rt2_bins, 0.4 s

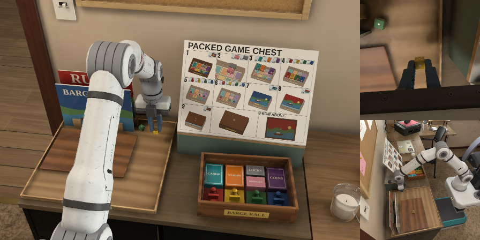R 650 -37 85, -5 -5 -100, -1 -100 5, 17. Base. Camera -395 -282 1007, 76 12 -64, 15 -99 0

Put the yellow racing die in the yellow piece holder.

0 73 88 140 127 127 131 255 128 128 128
